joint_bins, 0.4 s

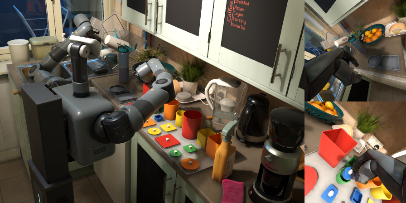R joints 102 9 -81 54 -111 72 -110, 594 207 1007, 0 0 -100, 100 3 0, 0, tips 16 35 123, 24 58 124, 6 45 65, -13 42 59. L joints -15 83 55 115 72 -104 41, 405 551 1216, 0 0 -100, -82 -57 0, 14, tips 17 -25 123, 25 -67 125, 6 -44 75, -13 -40 67. Torso joints 636. Base. Camera -444 -1088 1826, 55 70 -45, 80 -60 4

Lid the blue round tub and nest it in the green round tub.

122 125 123 127 124 122 132 0 128 128 128 128 128 128 128 128 128 128 128 128 128 128 128 128 128 128 128 38 128 128 128 128 128 128 128 128 128 128 128 128 128 128 128 128
